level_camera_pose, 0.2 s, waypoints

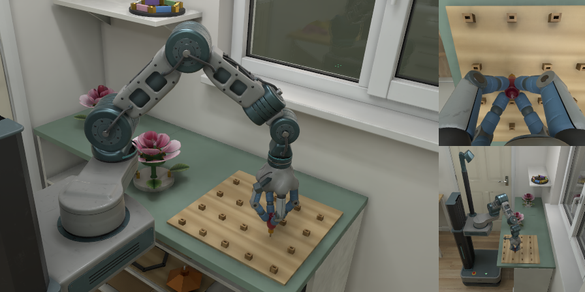R 172 689 924, 0 100 0, -15 0 99, 19, tips 0 -19 157, 19 0 157, 0 19 157, -19 0 157. Base. Camera 771, 2 47 88, 100 -4 0
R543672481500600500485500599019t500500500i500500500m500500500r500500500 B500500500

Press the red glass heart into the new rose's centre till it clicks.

R543671481500600500485500599004t500509496i485500493m500487493r515500493
